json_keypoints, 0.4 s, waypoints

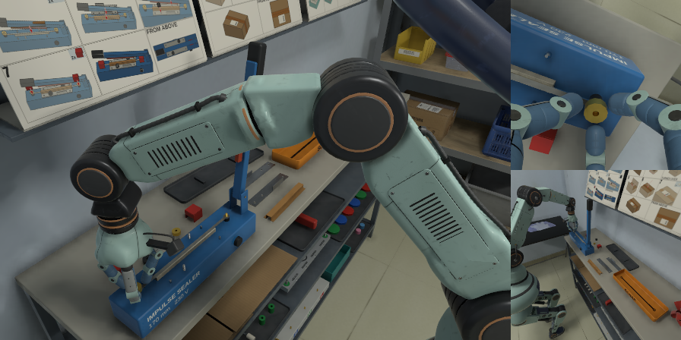R 477 255 933, 0 0 -100, 13 99 0, 26, tips 0 -21 147, 18 10 146, -18 10 147. Base. Camera 51 498 1489, 47 -68 -57, -82 -58 1
{"arm": {"points": [476.4, 254.8, 1052.9, 473.7, 232.3, 932.8, 479.8, 278.0, 932.9], "thumb": [0.0, -21.3, 146.9], "index": [18.4, 10.4, 146.2], "middle": [-18.1, 10.0, 146.5]}, "base": [0.0, 0.0, 0.000]}

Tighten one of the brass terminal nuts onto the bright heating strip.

{"arm": {"points": [476.8, 254.4, 1053.1, 493.2, 238.7, 933.0, 460.2, 271.1, 933.2], "thumb": [0.0, -20.8, 146.4], "index": [17.7, 10.1, 146.2], "middle": [-17.7, 10.0, 146.5]}}
